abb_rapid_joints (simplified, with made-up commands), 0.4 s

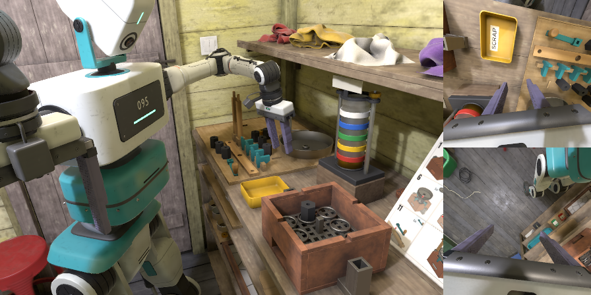R joints 43 112 -10 125 -55 107 -130, 240 -400 1137, 0 0 -100, 34 94 0, 128. L joints 100 70 -98 119 82 -90 99, 424 352 969, 15 15 -98, -77 63 -3, 53. Torso joints 376. Base. Camera 557 -632 1403, -30 87 -40, 95 30 -7
T_ROB_R: MoveAbsJ [42.7,111.8,-9.6,125.2,-55.1,107.2,-129.5], v10, fine, tool0;
T_ROB_R: g_MoveTo 128.0;
T_ROB_L: MoveAbsJ [100.5,70.4,-97.9,119.3,81.8,-90.4,99.4], v10, fine, tool0;
T_ROB_L: g_MoveTo 52.9;
Set_torso [376.2];
Set_base [0.0,0.0,0.0];

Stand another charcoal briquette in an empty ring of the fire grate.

T_ROB_R: MoveAbsJ [42.6,111.8,-9.5,125.3,-55.1,107.2,-129.5], v10, fine, tool0;
T_ROB_L: MoveAbsJ [97.8,89.8,-97.5,121.3,78.6,-85.4,70.5], v300, fine, tool0;
